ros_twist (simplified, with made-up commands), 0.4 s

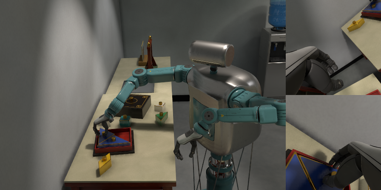R 632 -335 82, 2 -2 -100, 74 -67 3, 31, tips 15 22 125, 21 68 125, 4 68 125. L 421 270 226, 0 0 -100, -94 35 0, 28, tips 15 -25 124, 21 -68 125, 4 -68 125. Base. Camera 1022 1224 1032, -36 -84 -41, -90 42 -6

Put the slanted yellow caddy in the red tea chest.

right_twist: {linear: {x: 0.002, y: 0.009, z: 0.051}, angular: {x: 0.04, y: 0.05, z: 0.02}}
right_gripper: {position: 0.034}
right_thumb: {thumb_x: 0.000, thumb_y: -0.002, thumb_z: -0.001}
right_index: {index_x: 0.000, index_y: 0.007, index_z: 0.000}
right_middle: {middle_x: 0.000, middle_y: 0.008, middle_z: 0.000}
left_twist: {linear: {x: 0.000, y: 0.000, z: 0.000}, angular: {x: 0.00, y: 0.00, z: 0.00}}
left_gripper: {position: 0.028}
left_thumb: {thumb_x: 0.000, thumb_y: 0.000, thumb_z: 0.000}
left_index: {index_x: 0.000, index_y: 0.000, index_z: 0.000}
left_middle: {middle_x: 0.000, middle_y: 0.000, middle_z: 0.000}
cmd_vel: {linear: {x: 0.000, y: 0.000}, angular: {z: 0.000}}
